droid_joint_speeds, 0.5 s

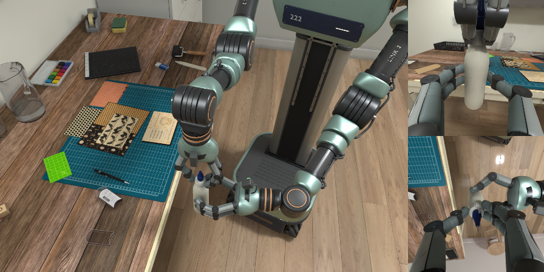R joints 61 -13 48 -4 -108 -98, 668 -97 191, 1 5 -100, -31 95 4, 22, tips 0 -21 146, 12 17 147, -12 19 147. L joints 37 -11 39 85 -59 -14, 668 -91 118, 37 -93 -7, -93 -37 0, 32, tips 0 24 145, 12 -24 146, -12 -25 146. Torso joints 685. Camera 1040 124 833, -58 -33 -75, -49 87 0

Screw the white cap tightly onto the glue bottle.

[-0.01, 0.00, 0.02, 0.00, -0.01, 0.00, 0.97, 0.000, 0.030, -0.012, 0.000, -0.018, -0.008, 0.000, -0.022, -0.008, 0.00, 0.00, -0.01, 0.00, 0.00, 0.00, 0.86, 0.000, 0.000, 0.000, 0.000, 0.000, 0.000, 0.000, 0.000, 0.000, 0.000]
